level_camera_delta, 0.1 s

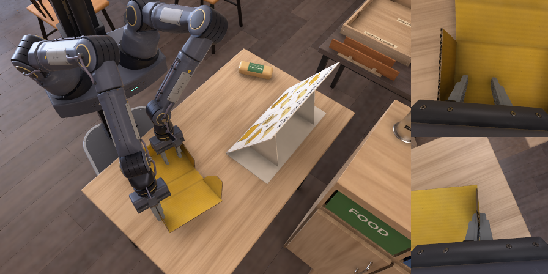R -143 1011 341, 23 91 -35, -85 0 -53, 2. L -121 1069 582, 14 96 -22, -85 0 -53, 44. Base. Camera 1086, 0 85 53, 100 0 0

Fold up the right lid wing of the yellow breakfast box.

R489477516482500488498 L500508500500500500500 B500500500
